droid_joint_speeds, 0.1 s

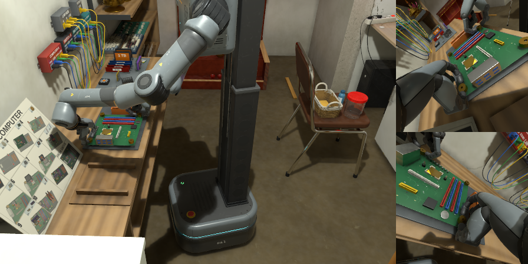R joints -6 19 -66 105 -35 -88 94, 341 -37 30, 0 -1 -100, 89 -45 1, 10, tips 17 28 108, 26 65 108, 6 44 67, -13 42 59. L joints 44 29 -52 62 92 -69 -85, 560 102 31, 1 0 -100, 29 96 0, 10, tips 17 -28 108, 26 -65 109, 6 -44 65, -13 -42 58. Torso joints 763. Base. Camera 365 1248 872, -18 -78 -60, -97 23 0

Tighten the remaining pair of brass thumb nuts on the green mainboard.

[0.34, 0.90, -0.24, 0.47, 0.52, 1.17, -1.07, 0.92, 0.005, 0.019, -0.005, 0.001, -0.021, 0.005, 0.000, 0.000, 0.039, 0.000, -0.010, 0.034, -0.62, 0.49, -0.01, 1.12, -0.97, 1.21, 2.33, 0.91, 0.000, -0.024, -0.005, 0.001, 0.031, -0.005, 0.000, 0.005, 0.049, 0.000, 0.010, 0.039, 0.000, 0.000, 0.000, 0.00]
